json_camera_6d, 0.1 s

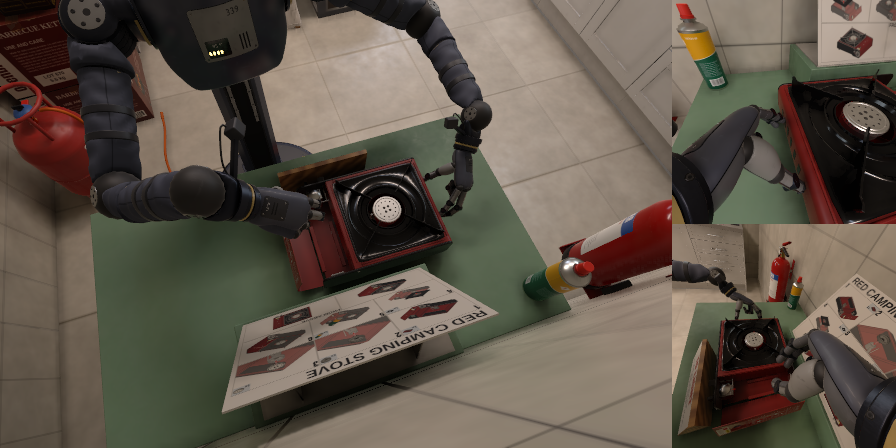R -68 -35 673, 10 -1 99, 96 25 -9, 24, tips 15 27 124, 23 66 126, 6 66 125, -10 41 66, -21 39 59. L 262 -76 945, -57 51 64, -37 -86 35, 96, tips 13 9 124, 24 -102 125, 6 -102 125, -10 -40 66, -22 -39 59. Base. Camera 902, 1 -38 -92
{"right": {"position": [-0.068, -0.035, 0.673], "rotation": [0.249, -0.968, -0.036, 0.963, 0.252, -0.095], "gripper": 0.024, "thumb": [0.015, 0.027, 0.124], "index": [0.023, 0.066, 0.126], "middle": [0.006, 0.066, 0.125], "ring": [-0.010, 0.041, 0.066], "little": [-0.021, 0.039, 0.059]}, "left": {"position": [0.262, -0.076, 0.945], "rotation": [-0.729, 0.037, -0.683, -0.375, -0.857, 0.353], "gripper": 0.096, "thumb": [0.013, 0.009, 0.124], "index": [0.024, -0.102, 0.125], "middle": [0.006, -0.102, 0.125], "ring": [-0.010, -0.040, 0.066], "little": [-0.022, -0.039, 0.059]}, "base": [0.000, 0.000, 0.000]}

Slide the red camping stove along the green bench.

{"right": {"position": [-0.069, -0.035, 0.673], "rotation": [0.249, -0.968, -0.037, 0.963, 0.252, -0.095], "gripper": 0.024, "thumb": [0.015, 0.027, 0.124], "index": [0.023, 0.066, 0.126], "middle": [0.006, 0.066, 0.125], "ring": [-0.010, 0.041, 0.066], "little": [-0.021, 0.039, 0.059]}, "left": {"position": [0.257, -0.074, 0.944], "rotation": [-0.728, 0.037, -0.685, -0.376, -0.857, 0.353], "gripper": 0.096, "thumb": [0.016, 0.008, 0.124], "index": [0.024, -0.102, 0.125], "middle": [0.006, -0.102, 0.125], "ring": [-0.010, -0.040, 0.065], "little": [-0.022, -0.039, 0.059]}, "base": [0.000, 0.000, 0.000]}
